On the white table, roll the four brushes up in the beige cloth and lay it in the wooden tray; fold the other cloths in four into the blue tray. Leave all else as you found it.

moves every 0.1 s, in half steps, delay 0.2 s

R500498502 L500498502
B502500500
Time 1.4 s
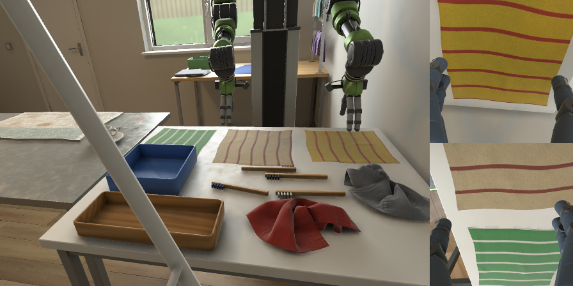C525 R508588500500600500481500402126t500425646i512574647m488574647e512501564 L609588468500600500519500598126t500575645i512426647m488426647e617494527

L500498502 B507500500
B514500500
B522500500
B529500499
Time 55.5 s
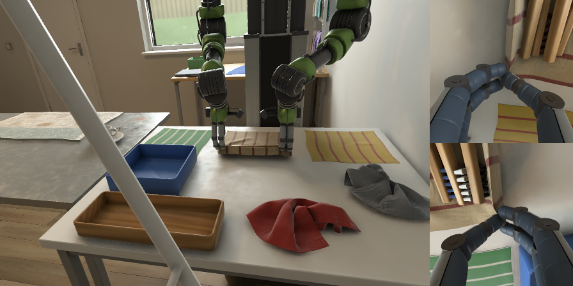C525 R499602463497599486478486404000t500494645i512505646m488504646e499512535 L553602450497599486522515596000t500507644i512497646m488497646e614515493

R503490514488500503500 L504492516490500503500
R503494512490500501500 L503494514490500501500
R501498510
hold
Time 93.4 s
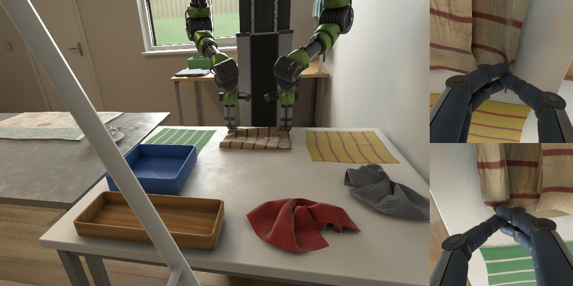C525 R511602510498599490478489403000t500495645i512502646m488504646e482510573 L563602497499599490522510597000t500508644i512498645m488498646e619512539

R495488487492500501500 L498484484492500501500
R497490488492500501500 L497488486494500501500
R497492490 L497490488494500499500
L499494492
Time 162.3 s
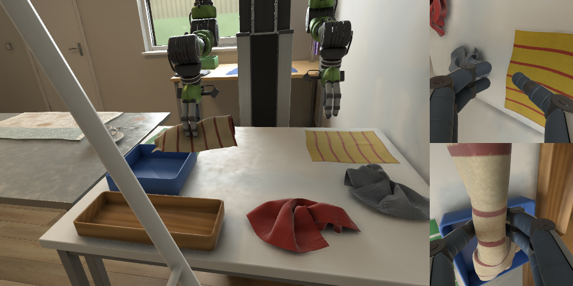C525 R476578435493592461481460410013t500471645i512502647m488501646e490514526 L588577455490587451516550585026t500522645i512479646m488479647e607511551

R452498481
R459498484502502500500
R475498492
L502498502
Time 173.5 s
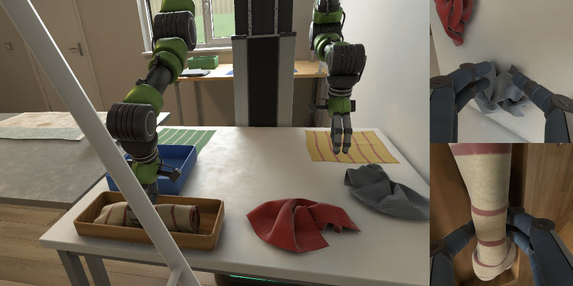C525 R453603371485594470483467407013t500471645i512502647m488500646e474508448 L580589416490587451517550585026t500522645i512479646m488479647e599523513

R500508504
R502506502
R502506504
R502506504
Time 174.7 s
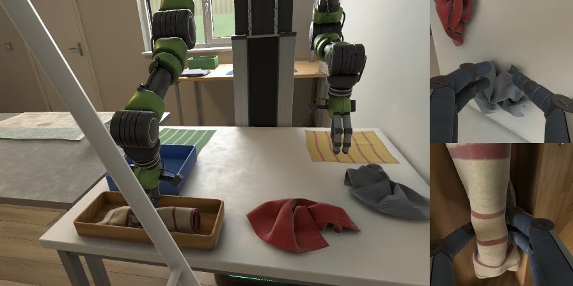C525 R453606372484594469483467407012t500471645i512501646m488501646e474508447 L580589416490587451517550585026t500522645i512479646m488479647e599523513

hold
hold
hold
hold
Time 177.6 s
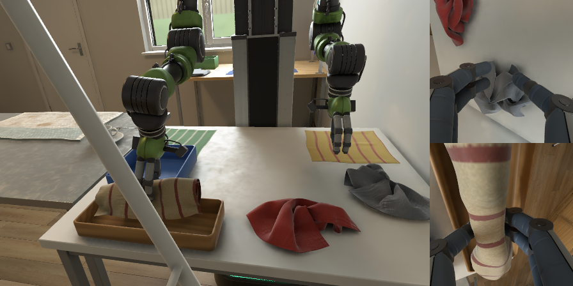C525 R455593381480592466492463407010t500472645i512499646m488501647e479520468 L580589416490587451517550585026t500522645i512479646m488479647e599523513

R500516502
R500516500
R500516498
R499512494
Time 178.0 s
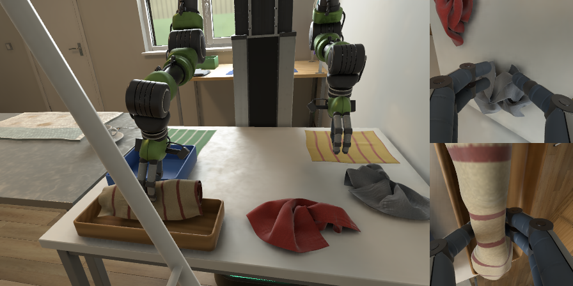C525 R455595382480592466491463407010t500472645i512499646m488501647e479520468 L580589416490587451517550585026t500522645i512479646m488479647e599523513

R499508492
R499504490
R499502490
R499502488500502500500
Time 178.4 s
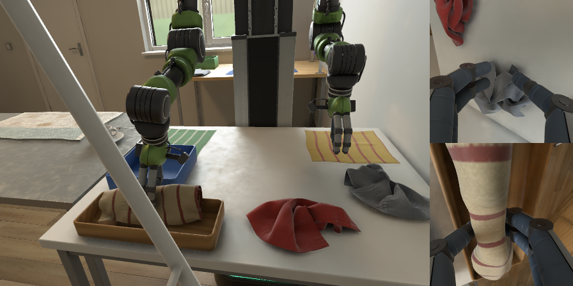C525 R455598381480592466491464407010t500472645i512499646m488501647e478519466 L580589416490587451517550585026t500522645i512479646m488479647e599523513

R497504490
R497504490t500515496
R497504490
R499504490
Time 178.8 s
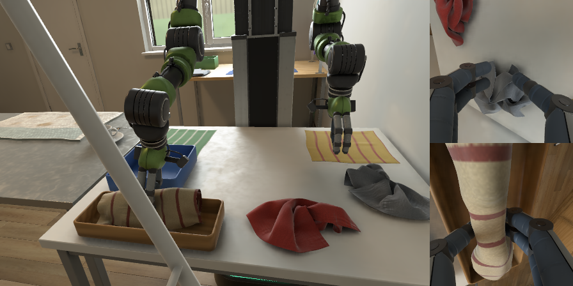C525 R454599378480592466491464407010t500472645i512499646m488501647e478518463 L580589416490587451517550585026t500522645i512479646m488479647e599523513

R499506492498502500500
R499504490
R499504490
R499504490
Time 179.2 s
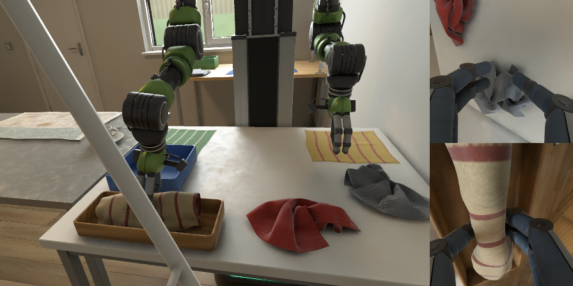C525 R454600376480592466490463408010t500473645i512499646m488501647e478517461 L580589416490587451517550585026t500522645i512479646m488479647e599523513

R499506492500502498500
R499506492
R497506492
R499508492
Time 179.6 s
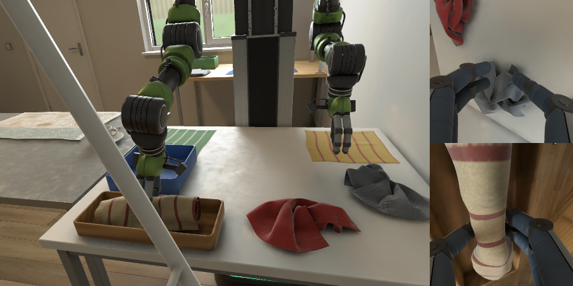C525 R454601374480592466489463408010t500473645i512499646m488501647e477515458 L580589416490587451517550585026t500522645i512479646m488479647e599523513

R499508494500502500500
R499506492
R499506492
R499508494498502498500
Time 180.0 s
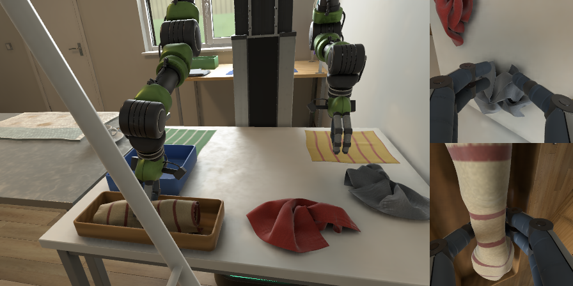C525 R453603373480592466488463408010t500473645i512499646m488501647e476513455 L580589416490587451517550585026t500522645i512479646m488479647e599523513

R499508492
R499508494
R499508494500502500500
hold
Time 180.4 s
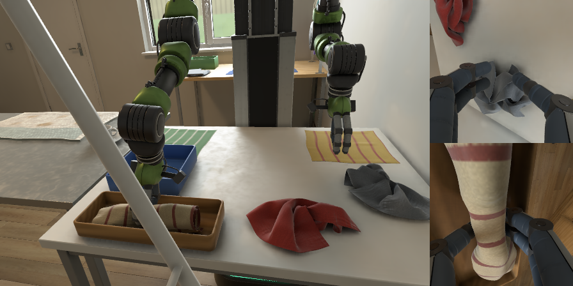C525 R453604371480592465487462408010t500473645i512499646m488501647e476511452 L580589416490587451517550585026t500522645i512479646m488479647e599523513

R500502498500502500500
hold
hold
hold
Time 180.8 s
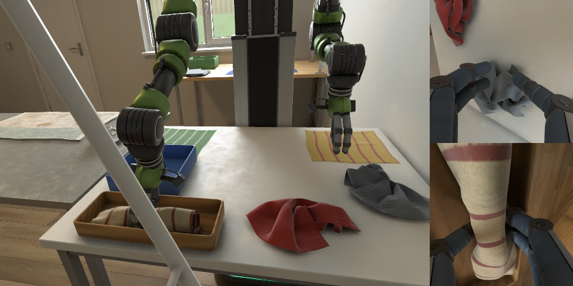C525 R453606370480592466486463408010t500473645i512499646m488501647e475509450 L580589416490587451517550585026t500522645i512479646m488479647e599523513

R500498504i500491495m500489494
R501498506502500498500t500512498i500503498m500500497
R501498510t500508500i500516500m500514499
R501498510504500496500t500507501i500518501m500516500
R501498510t500500501i500520501m500519500
R501496508504500498500t500499501m500510501
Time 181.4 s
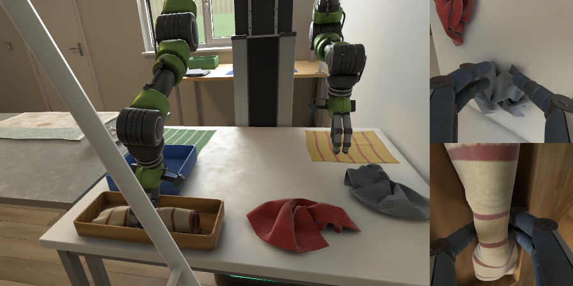C525 R453606371481592467486464408013t500478645i512508645m488509646e475510450 L580589416490587451517550585026t500522645i512479646m488479647e599523513

R501498510504502498500t500495500i500515500m500508500
R501496508i500511500
R501498508502502498500t500495500i500511500m500505500
R501498510502500496500t500496500i500509500m500504500
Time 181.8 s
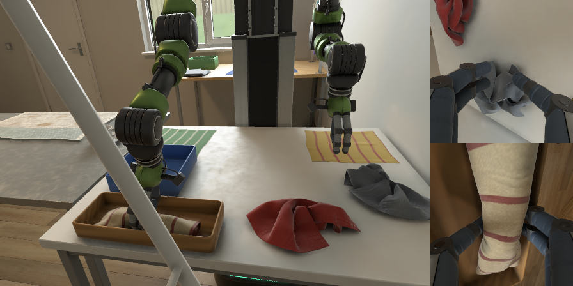C525 R453606372482593469485466407031t500476646i512526646m488523647e475510450 L580589416490587451517550585026t500522645i512479646m488479647e599523513

R501498510t500496500i500508500m500504500
R501498510504500496500t500495500i500507500m500505500
R501498510t500496500i500500501
R501498508504500498500t500495500m500506500
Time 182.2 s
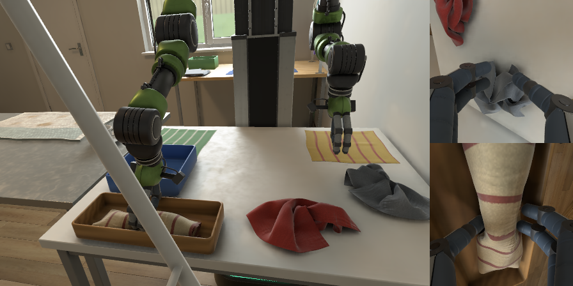C525 R453605374483594470484468407044t500471646i512535646m488528647e475510451 L580589416490587451517550585026t500522645i512479646m488479647e599523513

R503498510504500498500i500497500m500504500
hold
R501498508
hold
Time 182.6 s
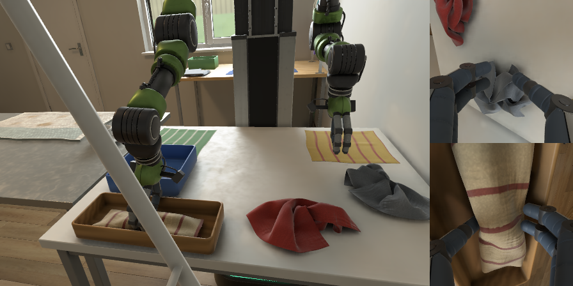C525 R454605375484595473483470406051t500466646i512535647m488533647e474510450 L580589416490587451517550585026t500522645i512479646m488479647e599523513

hold
hold
Rt500499500
hold
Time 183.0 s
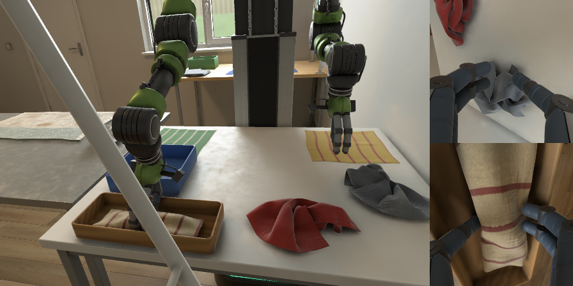C525 R454605375484595473483471406051t500466646i512534646m488534647e474510451 L580589416490587451517550585026t500522645i512479646m488479647e599523513

hold
R500486500500500498500t500501500i500498500m500499500
R500474500498500496500
R500460500499500494500
R502454500497500492500
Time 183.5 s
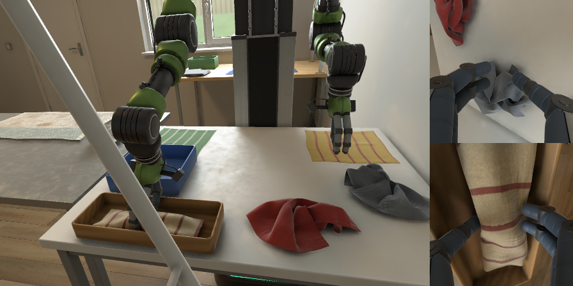C525 R454604375485595473483471406050t500466646i512533646m488533647e474511451 L580589416490587451517550585026t500522645i512479646m488479647e599523513

R508448501497500492500
R516444501497500492500
R526442502497498492500
R536444505497496492500
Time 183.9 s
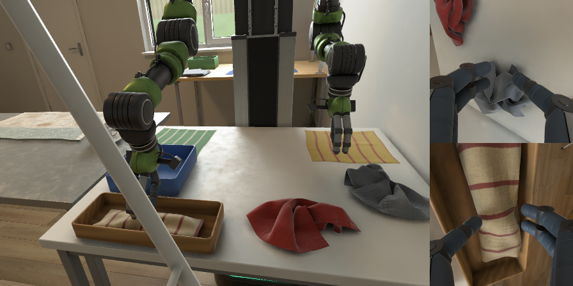C525 R455595375490595472482470406049t500466646i512533646m488533647e475514456 L580589416490587451517550585026t500522645i512479646m488479647e599523513

R544456504497496494500
R550468505496498496500
R554480505496500498500
R556486505496500500500
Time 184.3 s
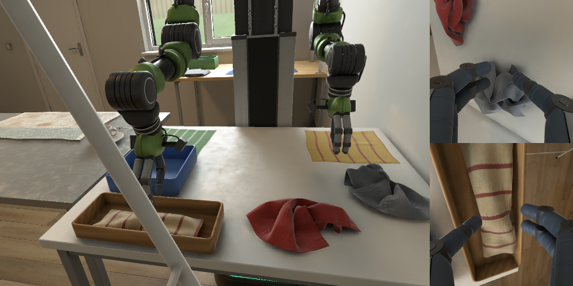C525 R462587375494595470482469407049t500466646i512533646m488533647e477516460 L580589416490587451517550585026t500522645i512479646m488479647e599523513

R560488504496500502500
R564488504496500502500
R568490504496500500500
R570492505496500500500
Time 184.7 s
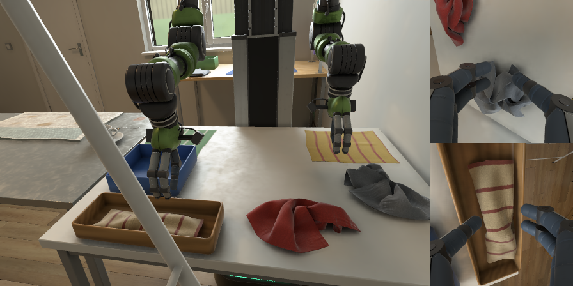C525 R472585376494594467482467407049t500466646i512533646m488533647e481518463 L580589416490587451517550585026t500522645i512479646m488479647e599523513

R570492505496500500500
R572494505
R572494505496500500500
R570496503
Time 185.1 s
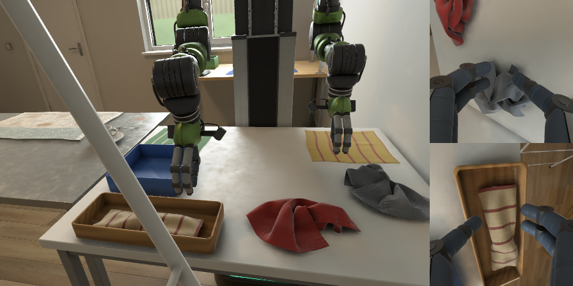C525 R484584376493594465482465408049t500466646i512533646m488533647e485519466 L580589416490587451517550585026t500522645i512479646m488479647e599523513

R566496504
R562496504498500500500
R556498503
R548498502498500500500
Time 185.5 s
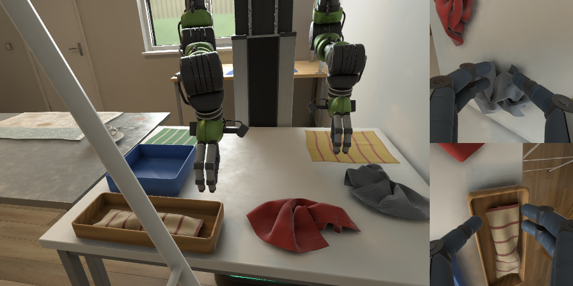C525 R495584377493593464482464409049t500466646i512533646m488533647e489520466 L580589416490587451516550585026t500522645i512479646m488479647e599523513

R530498501
R514498501498500500500
hold
hold
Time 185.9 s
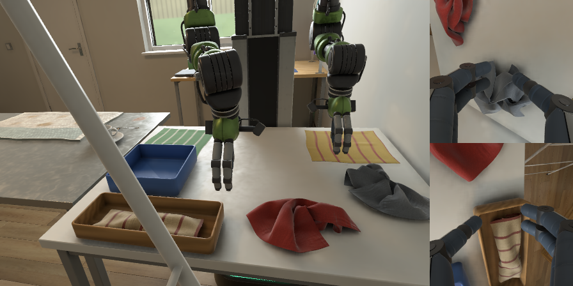C525 R502584376493593463482463409049t500466646i512533646m488533647e491520466 L580589416490587451516550585026t500522645i512479646m488479647e599523513

R504500502500504498500t500504500i500496500m500496500
R508500501502510496500t500505500i500495500m500495500
R512500499505518494500t500505500i500495500m500495500
R514498499505522492500t500505500i500495500m500495500
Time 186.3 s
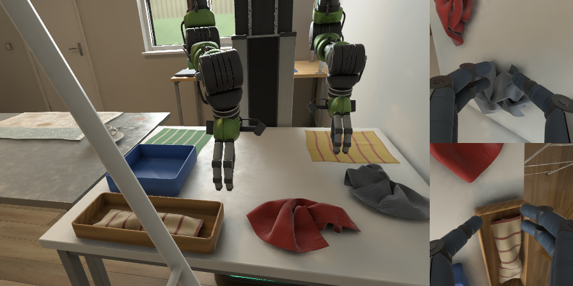C525 R502584377493593464480463409044t500469646i512530647m488530647e491520466 L580589416490587451516550585026t500522645i512479646m488479647e599523513

R516500499507524493500t500505500i500495500m500495500
R518502502507526491500t500502500i500499500m500498500
R520504500507528491500t500507498i500495499m500494499
R522506500507532489500t500503499i500498499m500498499
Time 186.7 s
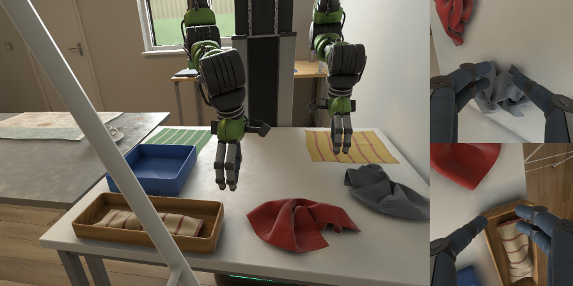C525 R505584376492594468466467412033t500474646i512525646m488525647e491518464 L580589416490587451516550585026t500522645i512479646m488479647e599523513

R524506498507534489500t500507498i500494499m500494499
R524510500507534489500t500498501i500500501m500501501
R526510500507534489500m500501501
R526512502507534489500
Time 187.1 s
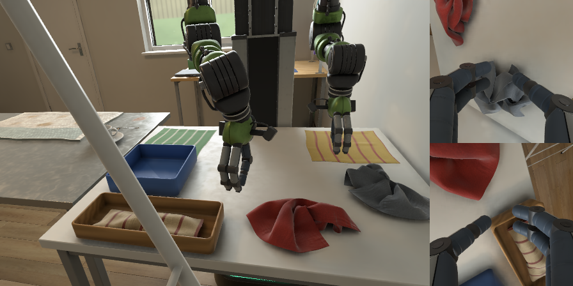C525 R509585376493596474447474419024t500480644i512521646m488521646e492517461 L580589416490587451516550585026t500522645i512479646m488479647e599523513

R528512503507536489500
R528516503507534489500
R528516503507534489500
R526518502507532489500
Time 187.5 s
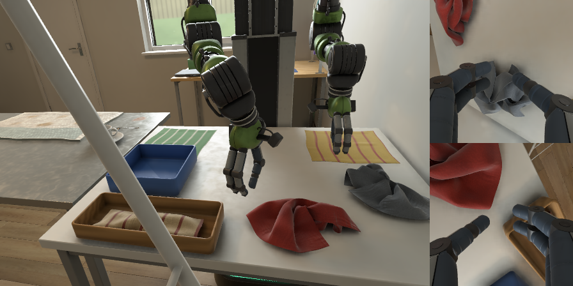C525 R514588376494598480430481431029t500476645i512522647m488522647e492516460 L580589416490587451516550585026t500522645i512479646m488479647e599523513

R524518502507532489500
R524520502507530491500
R522524502507528493500
R522528502507526495500
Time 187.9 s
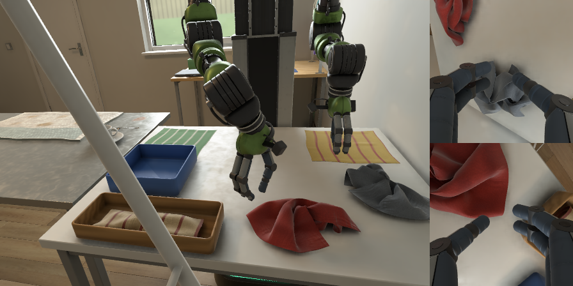C525 R518591376497599485417489445029t500476645i512522647m488522647e492515458 L580589416490587451516550585026t500522645i512479646m488479647e599523513

R518530504505522494500
R516528503504518496500
R510518503502512498500
hold
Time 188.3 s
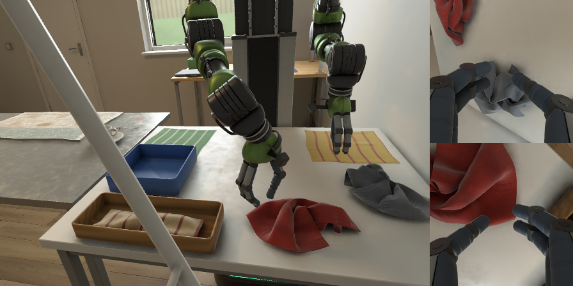C525 R522597376498599489410493457029t500476645i512522647m488522647e493514456 L580589416490587451516550585026t500522645i512479646m488479647e599523513

hold
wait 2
R500502502
R500506502
R500508502
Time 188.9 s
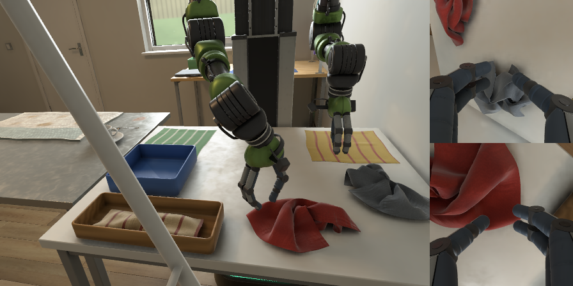C525 R523598376498599490409494459029t500476645i512522647m488522647e494514456 L580589416490587451516550585026t500522645i512479646m488479647e599523513

R500510502
R500510502
R498510502
R498510502500500498500
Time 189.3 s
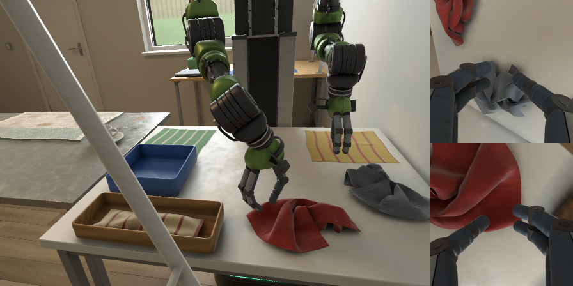C525 R523599376498599490409494459029t500476645i512522647m488522647e494513455 L580589416490587451516550585026t500522645i512479646m488479647e599523513

R498508502
R500510502
R500510502
R500510502
